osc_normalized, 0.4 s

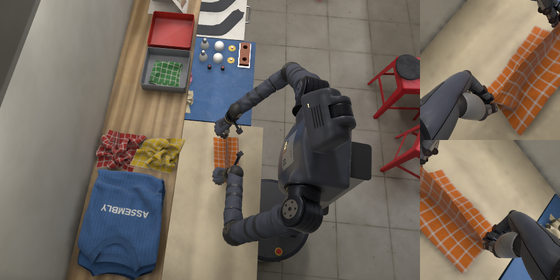R 366 -265 62, -26 -4 -96, 87 43 -25, 0, tips 15 43 125, 21 52 126, 5 48 126, -12 47 121, -28 49 110. L 331 -39 61, -26 -3 -96, -95 19 25, 0, tips 13 -37 126, 19 -50 125, 5 -47 125, -13 -47 122, -27 -49 109. Base. Camera 326 503 1784, 6 -39 -92, -98 -19 1

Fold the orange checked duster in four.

[0.120, 0.009, -0.093, -0.045, 0.114, -0.001, 1.00, 0.000, 0.000, 0.000, 0.000, 0.000, 0.000, 0.000, 0.000, 0.000, 0.000, 0.000, 0.000, 0.000, 0.000, 0.000, 0.125, 0.009, -0.089, 0.006, 0.113, 0.013, 1.00, 0.000, 0.000, 0.000, 0.000, 0.000, 0.000, 0.000, 0.000, 0.000, 0.000, 0.000, 0.000, 0.000, 0.000, 0.000, 0.000, 0.000, 0.000]
